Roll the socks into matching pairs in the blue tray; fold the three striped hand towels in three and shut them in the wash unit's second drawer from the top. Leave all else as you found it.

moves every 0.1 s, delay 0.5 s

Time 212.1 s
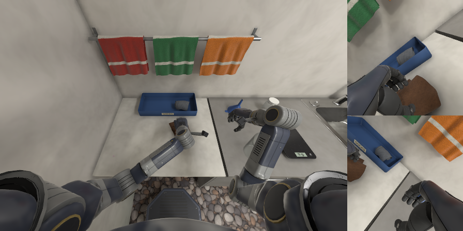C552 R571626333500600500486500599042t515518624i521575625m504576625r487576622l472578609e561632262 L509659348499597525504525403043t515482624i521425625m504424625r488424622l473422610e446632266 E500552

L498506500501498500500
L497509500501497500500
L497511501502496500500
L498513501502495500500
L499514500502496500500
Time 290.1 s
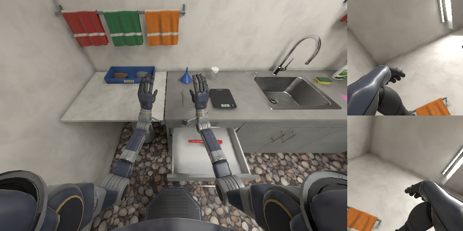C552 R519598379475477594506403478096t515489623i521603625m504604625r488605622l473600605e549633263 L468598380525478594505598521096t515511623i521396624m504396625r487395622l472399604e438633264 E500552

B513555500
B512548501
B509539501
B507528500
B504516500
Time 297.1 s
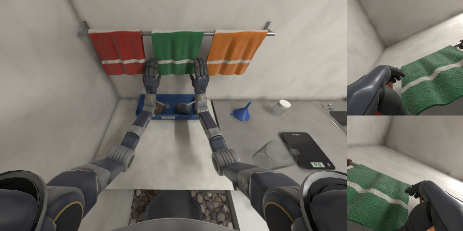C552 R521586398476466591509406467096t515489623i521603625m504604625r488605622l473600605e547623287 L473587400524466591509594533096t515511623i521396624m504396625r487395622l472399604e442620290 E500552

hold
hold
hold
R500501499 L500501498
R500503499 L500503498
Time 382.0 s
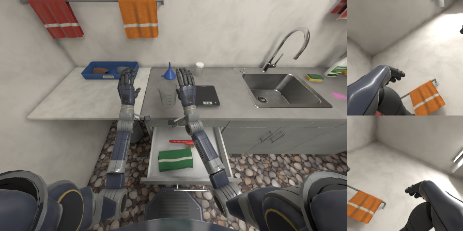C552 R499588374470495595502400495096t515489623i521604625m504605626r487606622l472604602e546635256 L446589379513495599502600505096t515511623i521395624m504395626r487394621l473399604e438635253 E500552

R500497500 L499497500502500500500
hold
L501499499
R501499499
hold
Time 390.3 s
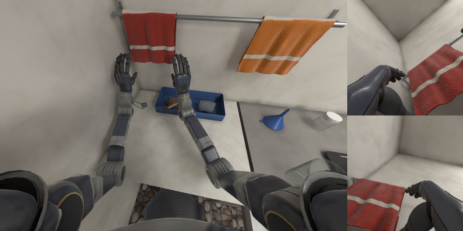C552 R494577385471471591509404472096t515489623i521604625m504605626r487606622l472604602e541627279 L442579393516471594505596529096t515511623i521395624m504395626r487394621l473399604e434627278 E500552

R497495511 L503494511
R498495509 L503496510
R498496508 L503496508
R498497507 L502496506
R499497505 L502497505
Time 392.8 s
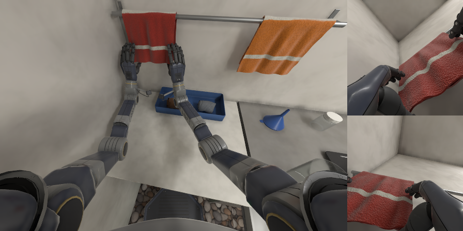C552 R489572402471466589510406468096t515489623i521603625m504605626r487605622l472604602e534614296 L445574410516466593506594533096t515511623i521395625m504395626r487394621l473400604e435614296 E500552

R500500496499500500500t500512500i500489500m500488500r500489500l500483502 L500500496499500500500t500488500i500511500m500512500r500512500l500509500
R500500496t500509500i500489500m500488500r500488500l500487500 L501500496t500490500i500512500m500512500r500512500l500504500
R500500496498500499500t500502500i500489500m500489500r500488500l500496500 L501500496499500500500t500491500i500505500m500510500r500505500l500503500
R500500496t500502500i500495500m500494500r500494500l500495500 L500500496498500500500t500498500i500506500m500505500r500505500l500502500
R500500496499500500500t500503500i500494500m500497500r500496500 L500500496498500501500t500497500m500503500
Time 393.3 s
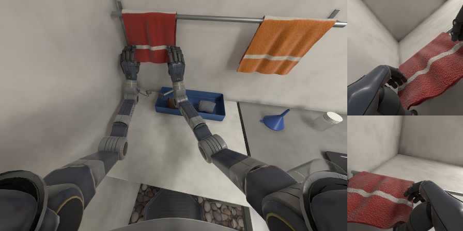C553 R489572402471466589510406468060t515512625i521588626m504586626r487586622l473591608e534613296 L445574410516466593506594533061t515491624i521416626m504415625r487416621l473421609e435614297 E500552

R499501496498500500500t501511498i500494499m500497499r500495500l500493500 L501500496498500501500t500496499i500504499r500507500l500506500
R499501496t500502500i500497500m500499500r500499500l500499500 L500500496t501483496i500509498m500505499r500506500
R500500496498500499500t500499500 L500500495498501500500t500497500i500502500m500501500r500502500l500502500
R500500496m500501500 L500500496t500503501i500498501m500499500r500496500l500496500
R500500496499500500500 L500500496499500500500i500495501
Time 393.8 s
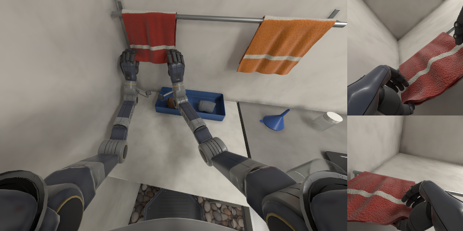C552 R488572401471469590509405470035t515522625i521573626m504570626r487571622l473574609e534615294 L445574409516469594506595531035t515479624i521429626m504429625r487429621l473428610e435616294 E500552

R500501496498500500500 L500501496498499501500
R500500496498500499500 L500500496
R500500496 L500500497499500500500
R500501497
L501500498
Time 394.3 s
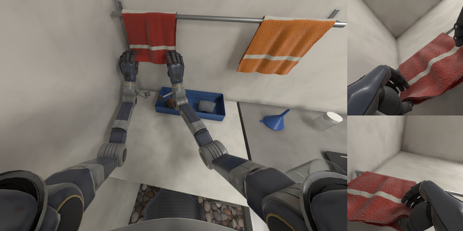C552 R487573399470472591509404473030t515525625i521570626m504569625r487570622l472572609e535618292 L445575408517472594505596528027t515473624i521433625m504431625r487432622l472430610e434618292 E500552

R500501499499500500500 L501500498499500500500
L501501498
R500500497
R500499497 L501499498
R501498498499500500500 L501498497
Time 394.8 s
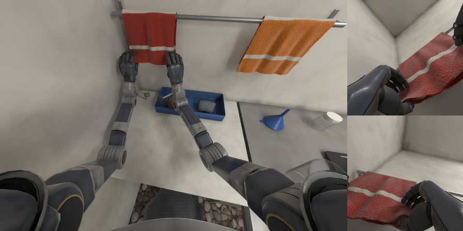C552 R487574398470474592508403475030t515524625i521570626m504569625r487570622l472572609e535619290 L445576407517474595505597525030t515475624i521431625m504431625r487430622l472428610e434620290 E500552

R501498498
L500498498
hold
hold
hold
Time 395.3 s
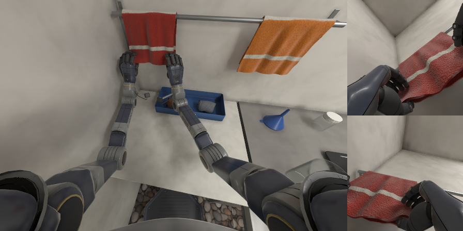C552 R487574398470475592508403477030t515524625i521570626m504569625r487570622l472572609e535619289 L445576407517475595505597524030t515475624i521431625m504431625r487430622l472428610e434620289 E500552

hold
hold
R501501499t500503500i500496500m500498500r500496500l500498500 L501501500499500501500t500497500i500503500m500502500r500502500l500502500
R500503500t500506500i500494500m500495500r500494500l500495500 L501503501t500495500i500505500m500505500r500505500l500505500
R500503500i500493500r500494500 L501503500t500495500i500505500
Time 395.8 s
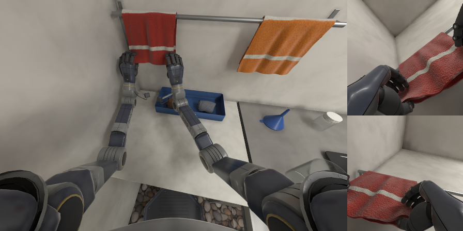C552 R487574398470476592508403477030t515524625i521570626m504569625r487570622l472572609e535620289 L445576406517475595505597524030t515475624i521431625m504431625r487430622l472428610e434621289 E500552

R500501499t500505500i500493500m500495500r500494499l500495500 L501501499t500496500i500505500m500505500r500505500l500505500
R500501498499500499500t500504500i500493500m500495500r500494499l500495500 L501500499499500500500t500496500i500505500m500505500r500505500l500506500
Rt500505500i500493500m500495500r500494500l500495500 L501501498i500505500m500505500r500505500l500506500
R501501499t500505500i500493500m500495500r500495500l500495500 L501501498t500496500i500506500m500505500r500505500l500506500
Rt500505500i500493499m500495500r500495500l500495500 Lt500496500i500506500m500505500r500505500l500506500
Rt500505500i500493499m500495500r500495500l500495500 Lt500496500i500506500m500505500r500505500l500506500
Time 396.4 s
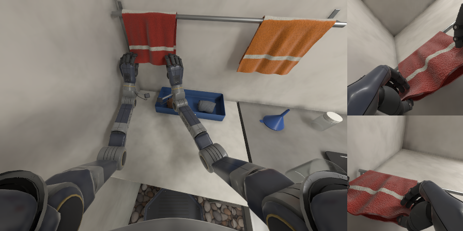C552 R486576398470476592508403477019t515530625i521563626m504565625r487564622l472567609e535620289 L445577407517476596504597523021t515471624i521436625m504435625r487434622l472433610e434620289 E500552

R501500499499500500500t500505500i500494499m500495500r500495500l500494500 L500499498499500500500t500496500i500506500m500505500r500505500l501506499
R501499498t500506500i500494499m500494500r500495500l500494500 Lt500496500i500507499m500505500r500505500l501506499
Rt500508499m500494499r500494500l501494500 Lt500495500i500507498m500505500r500505500l500506500
R500498498t500505499i500497499m500494500l501494500 L501499498t500494500i500507498m500505500r500505500
R500498498499500500500t500510497i499494498m500498499 L501498498499500500500m500505499r500505500
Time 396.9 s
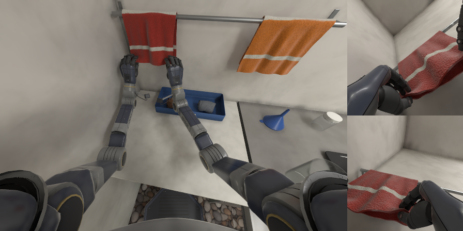C552 R486576398470477593507403478004t515536625i521553626m504557626r487555622l472559609e535620289 L445578407517477596504597522007t515465624i521444626m504443625r487442622l472442610e434621289 E500552

Rt502522492i499487495m501495497 Lt501485495i498510497m500504498
R501499498t503533485i498481492m501492495 Lt502473489i497516493m500507496
Rt504536483i497479491m501491495 Lt504464482i497521490m501510494
Lt505465483
Ri497480491 Lm501509495
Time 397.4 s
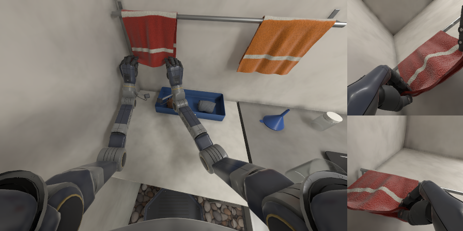C552 R486576398470478593507402479000t515537626i521553626m504551626r487547622l472550610e535620288 L445578407517478596504598521000t515463626i522448626m504450626r487450622l472450610e434621288 E500552

Rt504535483m501490495
hold
R501496495498499499500 L501496495498500501500
R503493490496498498500 L501492489496499501500
R505488484494496497500 L502487483493497501500
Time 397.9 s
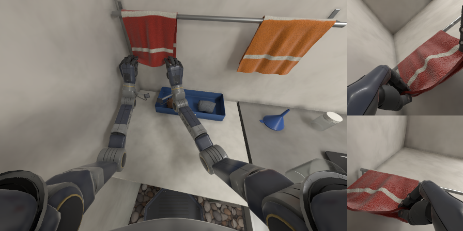C552 R486576398470479593507402480000t515540625i523551626m504551626r487547622l473548609e535620288 L445578407517479596504598521000t515462625i521448626m504450626r487453622l472451609e434621288 E500552

R506484480492495496500 L505483478491496501500
R509482478490494496500 L506479475489496501500
R510481476489493496500 L507478474488496501500
R511479477489493495500 L508478474488496502500
R511478479489493495500 L509477475488495502500
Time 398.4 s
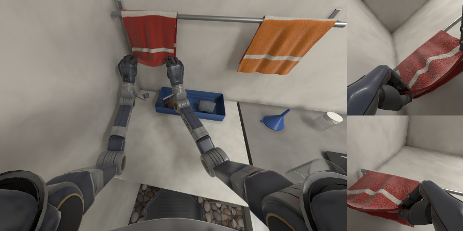C553 R487575396467484593505401485000t515540625i522551626m504551626r487547622l473548609e537622286 L445576404516484597503599516000t515462625i521448626m502451625r487453622l472451609e433623285 E500552

R512478481488494495500 L510476476488496501500
R513478482488496495500 L511477477487498501500
R513478482488499495500 L511476479487501502500
R513477482488503495500 L512476479487504502500
R514476483488505494500 L512476479487505502500
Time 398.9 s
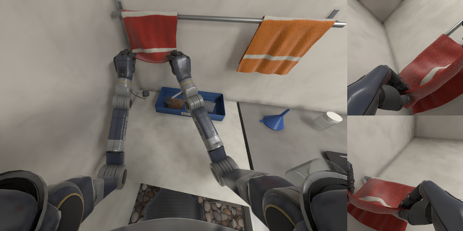C552 R491565384456505590497400504000t515540625i522551626m504551626r487547622l473548609e546627279 L448566391508505600500600495000t515462625i521448626m502451625r487453622l472451609e435629274 E500552

R515476483487506494500 L514476479487506503500
R518476484487506495500 L517475480486506503500
R519476485488506495500 L518475481486506502500
R521475486488506495500 L520475481486506502500
R522475486487506495500 L521474481487505502500
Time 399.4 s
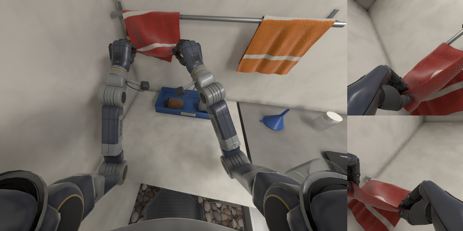C552 R499552374457532585487405529000t515540625i522551626m504551626r487547622l473548609e557622287 L454552378509531594496595469000t515462625i521449626m502452625r487453622l472451609e434626281 E500552

R521476487488505494500 L520475482487505502500
R519477489489505495500 L519477485488505502500
R516481492491504496500 L516481488491504502500
R512486494493503497500 L512486491493503502500
R507492496496502498500 L507492494
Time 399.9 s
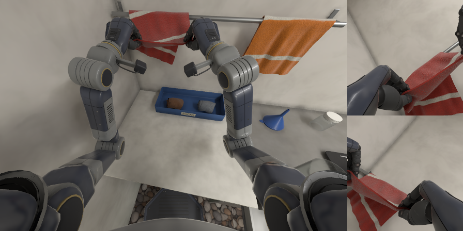C552 R509541367469552580483414549000t515540625i522551626m504551626r487547622l473548609e558611300 L464541369517552584488585449000t515462625i521449626m502452625r487453622l472451609e432613297 E500552

R503497497
L500499499499500500500
hold
hold
L500500498
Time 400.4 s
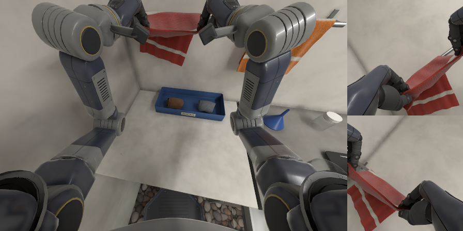C552 R518532362479566572482425564000t515540625i522551626m504551626r487547622l473548609e561590312 L472531362520566572481575436000t514462625i521449626m502452625r487453622l472451609e436592312 E500552

hold
R499499499
L499500499
hold
hold
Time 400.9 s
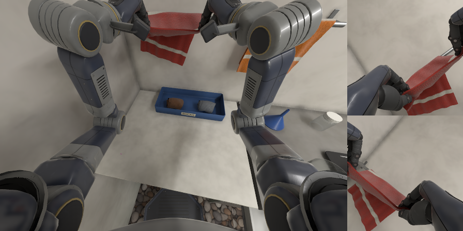C552 R518532362479567571481426564000t515540625i522551626m504551626r487547622l473548609e561589312 L473531362520567571481574435000t514462625i521449626m502452625r487453622l472451609e436590313 E500552

hold
hold
B498500499
B491499496
B479499491
L501498494 B465498485
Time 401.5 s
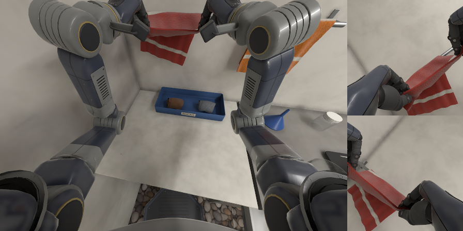C552 R518532362479567571481426564000t515540625i522551626m504551626r487547622l473548609e561589313 L473532362520567571481574435000t514462625i521449626m502452625r487453622l472451609e436591313 E500552

B454498480
L501496491501500500500 B446497476
B441497474
B439497473
B440498474
B445498476
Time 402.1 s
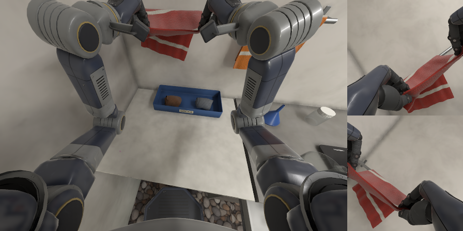C553 R518532361479567571481426565000t515540625i522551626m504551626r487547622l473548609e562589310 L473532361521568571481574435000t514462625i521449626m502452625r487453622l472451609e436590310 E500552

B453498479
B463498483
B476499489
B489499495
hold
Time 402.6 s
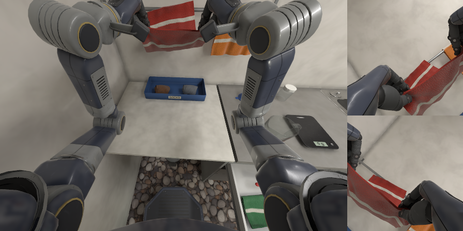C552 R518532362479567572482426564000t515540625i522551626m504551626r487547622l473548609e561589313 L472531362520567571481574436000t515462625i521449626m502452625r487453622l472451609e436591313 E500552

hold
hold
R500498495
hold
hold
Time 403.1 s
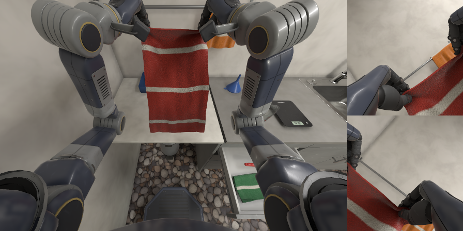C552 R518531363479567572482425564000t515540625i522551626m504551626r487547622l473548609e561589315 L472531363520567572481574436000t515462625i521449626m502452625r487453622l472451609e436591315 E500552

hold
hold
hold
hold
hold
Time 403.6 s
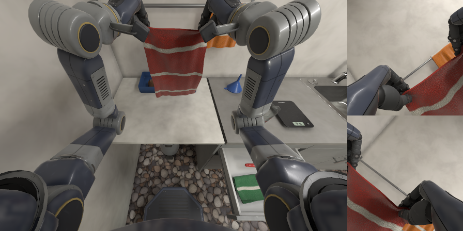C552 R518532362479567571481426564000t515540625i522551626m504551626r487547622l473548609e561589312 L472532362521567571481574436000t515462625i521449626m502452625r487453622l472451609e436591313 E500552

hold
hold
hold
hold
hold
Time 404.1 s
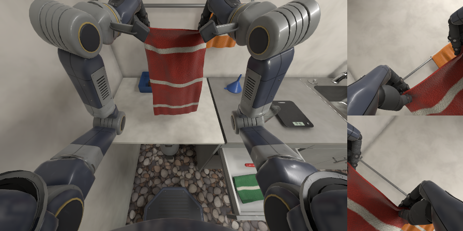C552 R518532362479567571481426564000t515540625i522551626m504551626r487547622l473548609e561589312 L472532362521567571481574436000t515462625i521449626m502452625r487453622l472451609e436591313 E500552

hold
hold
hold
hold
hold
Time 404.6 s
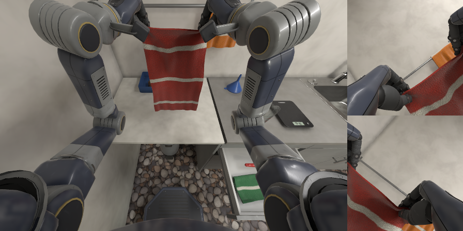C552 R518532362479567571481426564000t515540625i522551626m504551626r487547622l473548609e561589312 L472532362521567571481574436000t515462625i521449626m502452625r487453622l472451609e436591313 E500552

hold
hold
hold
hold
hold
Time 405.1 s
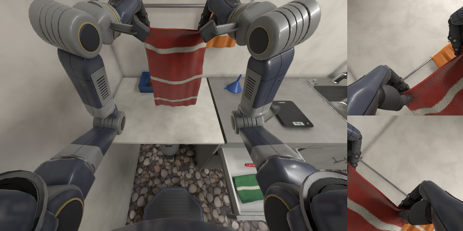C552 R518532362479567571481426564000t515540625i522551626m504551626r487547622l473548609e561589313 L472532362521567571481574436000t515462625i521449626m502452625r487453622l472451609e436591313 E500552

hold
R500499506 L500499506
R500499514499500500500 L500499514499500500500
R500500522498500499500 L501500521498500500500
R499500527498501499500 L501500527498499501500
